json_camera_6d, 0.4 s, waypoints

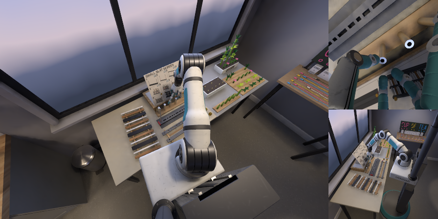R 112 -126 1132, 0 55 83, -56 -69 46, 31, tips 0 -24 147, 112 -36 130, 14 19 146, -14 19 146, -113 -37 129. Base. Camera 1015, 0 -55 -83
{"arm": {"position": [0.112, -0.126, 1.132], "rotation": [-0.826, 0.470, -0.312, -0.564, -0.688, 0.457], "gripper": 0.031, "thumb": [0.000, -0.024, 0.147], "index": [0.112, -0.036, 0.130], "middle": [0.014, 0.019, 0.146], "ring": [-0.014, 0.019, 0.146], "little": [-0.113, -0.037, 0.129]}, "base": [0.000, 0.000, 0.000]}

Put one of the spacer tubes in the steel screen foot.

{"arm": {"position": [0.114, -0.102, 1.170], "rotation": [-0.826, 0.472, -0.308, -0.564, -0.690, 0.453], "gripper": 0.031, "thumb": [0.000, -0.024, 0.147], "index": [0.114, -0.037, 0.128], "middle": [0.014, 0.019, 0.146], "ring": [-0.014, 0.019, 0.146], "little": [-0.112, -0.036, 0.130]}, "base": [0.000, 0.000, 0.000]}
